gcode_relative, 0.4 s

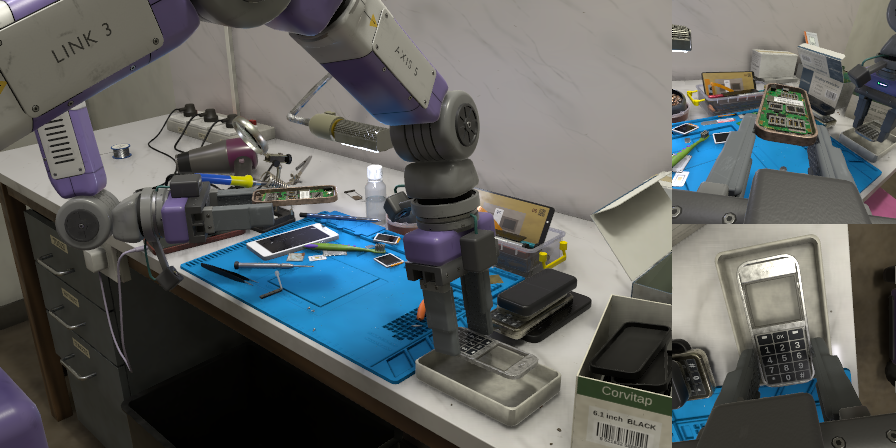R 574 -214 54, 0 -17 -98, -100 -1 0, 46. L 539 79 136, 77 -64 0, -64 -77 0, 47. Camera 28 -642 463, 61 70 -37, 74 -67 -5

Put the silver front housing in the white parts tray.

T1 G91 G1 X-0.1 Y-0.9 Z-3.0 A0.0 B0.2 C-0.6 S36.5
T2 G91 G1 X0.0 Y0.0 Z0.0 A0.0 B0.0 C0.0 S36.6
